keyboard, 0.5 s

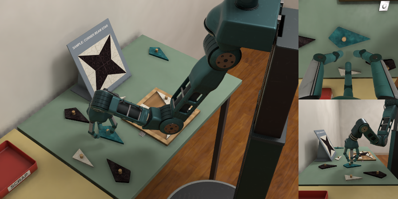R -187 1226 1091, 1 100 1, 36 0 -93, 32, tips 0 -24 152, 21 12 153, -21 12 153. Base. Camera 1290, 0 69 72, 100 0 0

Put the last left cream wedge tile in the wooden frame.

> a60 f10 s70 q7
